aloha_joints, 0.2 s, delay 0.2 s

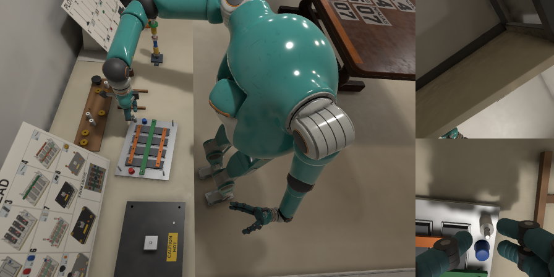R joints 77 51 -71 103 -103 86 -10, 445 -152 834, -1 -5 -100, -21 -98 5, 22, tips 0 -20 145, 12 19 146, -12 19 147. L joints -11 4 36 25 -42 103 -107, 102 322 610, 97 -19 14, 7 81 58, 126, tips 0 75 145, 12 -74 147, -12 -74 147. Torso joints 469. Base. Camera 381 390 1544, -24 -44 -86, -95 29 12
[-0.199, 0.074, 0.625, 0.443, -0.728, 1.805, -1.868, 1.00, 0.000, 0.075, 0.145, 0.012, -0.074, 0.147, -0.012, -0.074, 0.147, 1.339, 0.887, -1.245, 1.797, -1.799, 1.498, -0.174, 0.17, 0.000, -0.020, 0.145, 0.012, 0.019, 0.146, -0.012, 0.019, 0.147, 0.469, 0.000, 0.000, 0.000]

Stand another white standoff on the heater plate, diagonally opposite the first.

[-0.199, 0.074, 0.625, 0.442, -0.728, 1.805, -1.868, 1.00, 0.000, 0.075, 0.145, 0.012, -0.074, 0.147, -0.012, -0.074, 0.147, 1.391, 0.843, -1.197, 1.562, -1.741, 1.515, -0.147, 0.18, 0.000, -0.020, 0.145, 0.012, 0.019, 0.146, -0.012, 0.020, 0.147, 0.469, 0.000, 0.000, 0.000]
